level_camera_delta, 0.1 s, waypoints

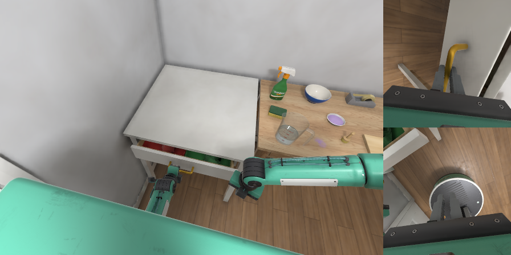R 194 735 236, -1 100 0, 84 0 -54, 12. L -75 904 415, 18 69 70, 17 -73 67, 12. Base. Head 14 52. Camera 1576, 0 79 61, 100 0 0

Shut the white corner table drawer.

R500501501500499499500 L506498521503500498488 B500500500 E502500
